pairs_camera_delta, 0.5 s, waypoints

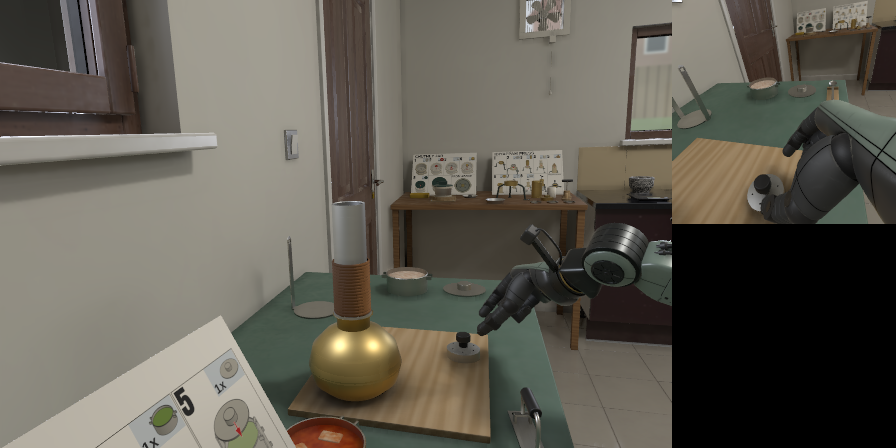R 271 169 852, -61 71 35, 31 -19 93, 39, tips 19 16 148, 19 96 150, 8 53 89, -13 48 79. Camera 426, -5 -98 -19

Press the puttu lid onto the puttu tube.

position x=-9 y=+12 z=+6 rotation rx=+0.1 ry=+0.1 rz=-0.1 grip=-7 thumb thumb_x=+0 thumb_y=+7 thumb_z=+0 index index_x=+0 index_y=-5 index_z=+0 ring ring_x=+0 ring_y=+0 ring_z=+0
